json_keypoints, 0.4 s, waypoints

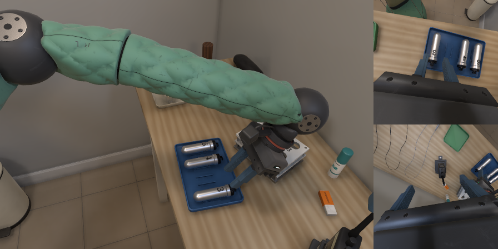R 606 -464 302, 0 0 -100, 0 100 0, 110. L 722 -213 74, -35 43 -84, 78 63 0, 34. Camera 366 -277 585, 63 32 -71, 45 -89 0
{"right": {"points": [606.2, -464.7, 421.8, 606.0, -529.4, 301.7, 605.9, -399.4, 302.0]}, "left": {"points": [763.7, -264.6, 174.4, 743.1, -196.5, 74.1, 701.2, -230.5, 74.1]}}

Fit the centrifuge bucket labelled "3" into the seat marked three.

{"right": {"points": [606.4, -464.6, 421.8, 606.2, -529.3, 301.6, 606.1, -399.3, 302.0]}, "left": {"points": [756.1, -260.3, 121.8, 735.4, -192.1, 21.6, 693.5, -226.2, 21.6]}}
